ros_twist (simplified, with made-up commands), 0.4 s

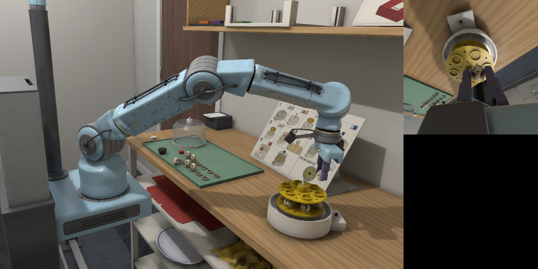R 514 -475 171, 0 1 -100, -57 -82 -1, 24. Base. Camera -208 -975 514, 53 80 -30, 84 -54 4

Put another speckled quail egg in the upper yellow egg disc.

twist: {linear: {x: 0.001, y: -0.003, z: -0.011}, angular: {x: 0.00, y: 0.00, z: 0.00}}
gripper: {position: 0.022}
cmd_vel: {linear: {x: 0.000, y: 0.000}, angular: {z: 0.000}}
